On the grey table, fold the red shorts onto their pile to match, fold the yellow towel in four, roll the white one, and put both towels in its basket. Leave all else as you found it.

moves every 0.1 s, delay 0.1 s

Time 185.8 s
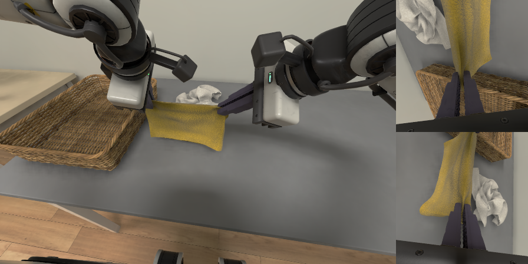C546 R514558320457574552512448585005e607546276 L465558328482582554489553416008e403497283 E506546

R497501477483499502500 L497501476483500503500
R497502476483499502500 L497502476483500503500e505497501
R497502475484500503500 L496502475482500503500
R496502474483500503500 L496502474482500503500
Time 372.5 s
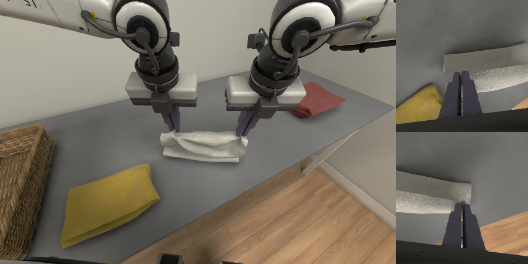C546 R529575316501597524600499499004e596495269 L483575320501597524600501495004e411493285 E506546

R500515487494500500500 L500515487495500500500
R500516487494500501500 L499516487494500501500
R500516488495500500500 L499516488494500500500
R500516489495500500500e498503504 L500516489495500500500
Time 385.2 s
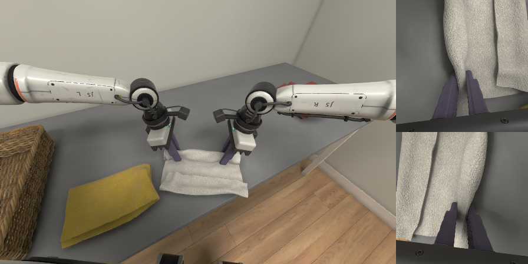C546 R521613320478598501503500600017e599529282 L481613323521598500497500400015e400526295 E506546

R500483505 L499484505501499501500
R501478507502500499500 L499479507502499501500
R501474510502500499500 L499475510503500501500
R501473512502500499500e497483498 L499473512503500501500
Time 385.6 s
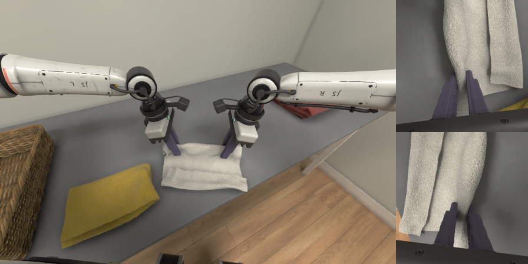C546 R521605322480598503503497600018e598526282 L481606325521598502497502400015e400523294 E506546

R501472514503500500500e497484498 L499472513503499501500
R501472515503500500500 L499472514503499500500
R501473517503500499500 L500473516503500500500
R501473518504500499500 L499474518504500501500
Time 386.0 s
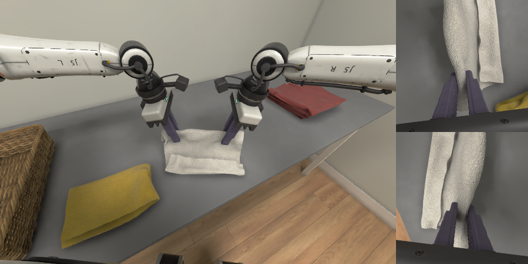C546 R521592330480598508503493600018e596519281 L481592332521597507497507400015e401518293 E506546

R502474519504500500500 L500475519504500501500
R502475520504500500500 L500475519504500500500e506488499
R501476522504500500500 L499476521504500500500
R501477523505501499500 L499477523505499500500
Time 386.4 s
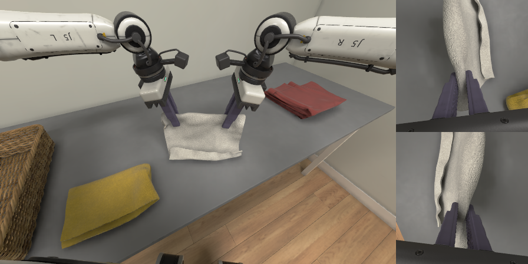C546 R522582337480597513503487599015e595516281 L481582339521597511497512401015e402514292 E506546

R502479525505501499500 L500479524505499501500
R502480526505500500500 L500480525506500501500
R502482525506500500507 L500482525506500500500
R501484524506500499500 L500485523505500500500
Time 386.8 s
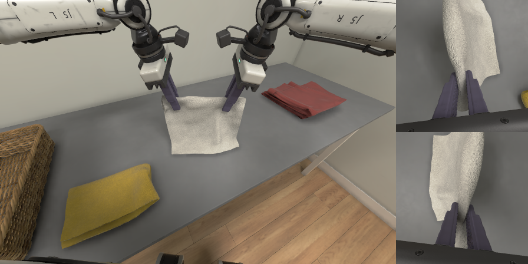C546 R522573348480596519503481598015e590514282 L482573350521596519497520402015e406511293 E506546

R501486522505500499500 L500487521505500500500
R502489519504500500500 L500490519505499500500
R502492515504500500500 L499492515
R501495511 L499494510502500501500
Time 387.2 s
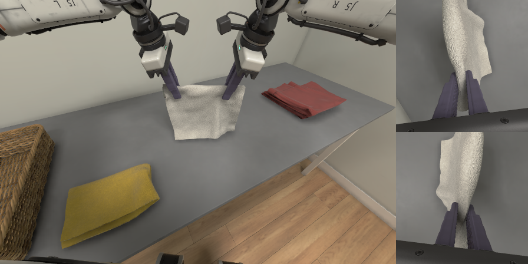C546 R522568356480595525503475597016e586512284 L482568358522594524497526403015e409510294 E506546

R501497506 L499498506502500501500
hold
R501499501
hold
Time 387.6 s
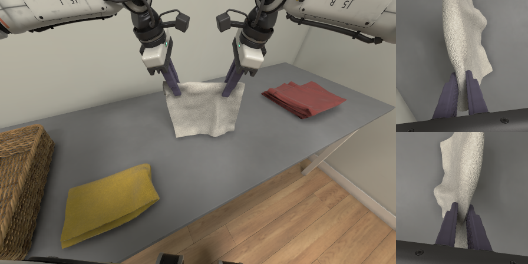C546 R522567358480594526503474596016e585512284 L482567360521594526497527404015e410510294 E506546

hold
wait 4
R501497504502501500500 L499497504501500500500
R501494509503501500500 L500494508502500500500
R502491513504500499500 L500492512504499500500
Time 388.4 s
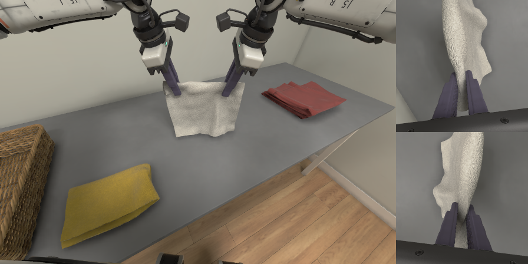C546 R522567359480594527503473596016e585512284 L482567361522594526497528404015e410510294 E506546

R502488516506500499500 L499489516505499500500
R501485520507500500500 L499486519506500500500
R502486520507500500500 L500486518506500500500
R502492511 L500492509
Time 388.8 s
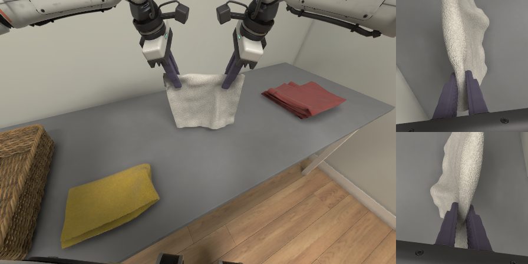C546 R522562366480592534503466594016e582511285 L482562367522592532497534406015e412509295 E506546

R501499499 L499499498
R500506488499501500500 L498507488499499501500
R500512481497501500500e510497495 L498513481496499501500e492498496
R501515480496500500500 L498516479495500500500
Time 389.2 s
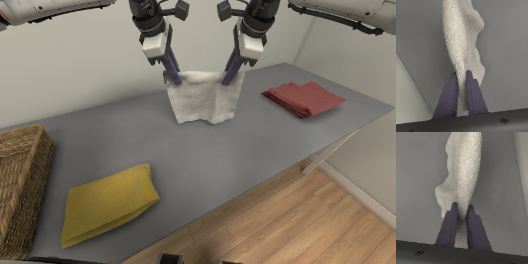C546 R522561366480591536503464593016e584511284 L482561367522591534498536407015e411509294 E506546

R501516480495500500500 L498516479495500500500
R501518480495500500500 L499518480495500501500
R501519480495500500500 L499519481495500501500
R501519481495500500500 L498519481495500500500
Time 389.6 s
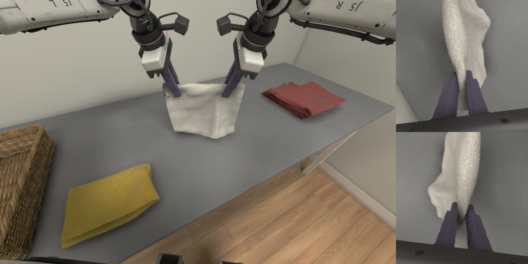C546 R522568357480593530503470595016e588511283 L482568358522594528497529404015e408510293 E506546

R500519482495500500500 L498520481495499500500
R500519482495500500500 L498520482495499501500
R501519482495500500500 L498520482495500501500
R501520481494500499500 L499520481494500500500
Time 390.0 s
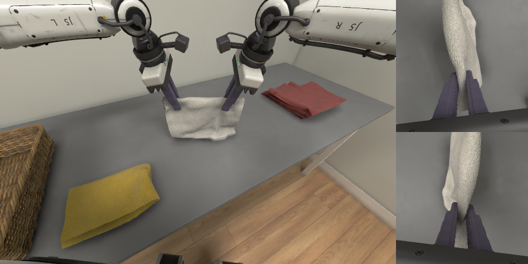C546 R522576349480595524503476597016e592514282 L482577350522595522498523403015e405512293 E506546

R500520481494501499500 L499520481494500500500
R500519481494501500500 L498519481494500501500
R501519481494500500500 L499519481495500501500
R501519481494500500500 L499519480494500501500e498503500
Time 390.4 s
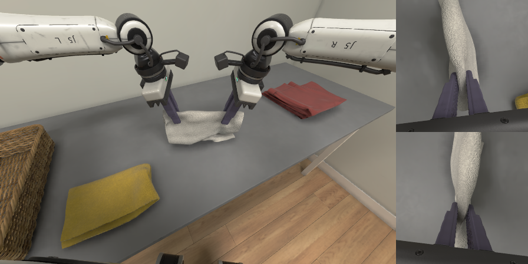C546 R522585340480597517504484599016e594517282 L481585341521597514497515401015e403516293 E506546

R500519481494500500500 L498519481494499500500
R500520481493500500500 L498519481494500500500
R500521481492500500500 L498521482493500501500
R501521483491500500500 L499522483491500501500
